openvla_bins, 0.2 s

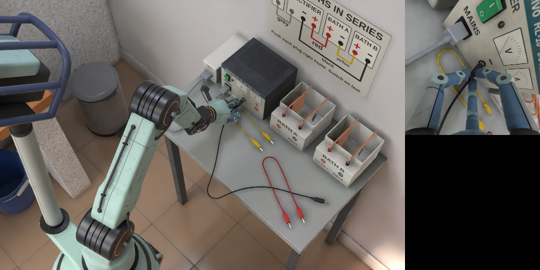R 114 -101 1798, 60 -21 77, 80 13 -59, 12, tips 0 -14 146, 13 7 146, -12 7 146. Base. Camera 2391, -4 -51 -86

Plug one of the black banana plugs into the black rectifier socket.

128 128 128 128 128 128 0 128 128 129 128 128 128 129 127 129 128 128 128
